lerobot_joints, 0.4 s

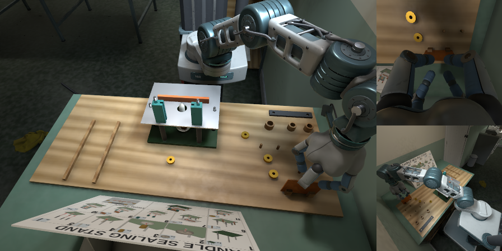R joints -21 -7 48 48 -2 84 -13, 666 294 978, 0 0 -100, 75 66 0, 35, tips 0 -27 157, 27 0 157, 0 27 157, -27 0 157. Torso joints 573. Base. Camera 927 31 1500, -61 -9 -78, -7 100 -6
{"j1.pos": -20.7, "j2.pos": -6.6, "j3.pos": 48.2, "j4.pos": 47.6, "j5.pos": -1.6, "j6.pos": 84.1, "j7.pos": -12.7, "grip.pos": 22, "thumb_x.pos": 0.0, "thumb_y.pos": -27.2, "thumb_z.pos": 157.4, "index_x.pos": 26.8, "index_y.pos": 0.0, "index_z.pos": 157.0, "middle_x.pos": 0.0, "middle_y.pos": 26.9, "middle_z.pos": 156.8, "ring_x.pos": -27.2, "ring_y.pos": 0.0, "ring_z.pos": 157.2, "t1.pos": 572.9, "forward.pos": 0.0, "left.pos": 0.0, "turn_left.pos": 0.0}

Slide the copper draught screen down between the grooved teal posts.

{"j1.pos": -19.8, "j2.pos": -7.9, "j3.pos": 48.7, "j4.pos": 54.4, "j5.pos": -0.7, "j6.pos": 76.9, "j7.pos": -13.2, "grip.pos": 22, "thumb_x.pos": 0.0, "thumb_y.pos": -27.4, "thumb_z.pos": 157.4, "index_x.pos": 26.6, "index_y.pos": 0.0, "index_z.pos": 156.9, "middle_x.pos": 0.0, "middle_y.pos": 27.0, "middle_z.pos": 156.7, "ring_x.pos": -27.0, "ring_y.pos": 0.0, "ring_z.pos": 157.2, "t1.pos": 572.9, "forward.pos": 0.0, "left.pos": 0.0, "turn_left.pos": 0.0}
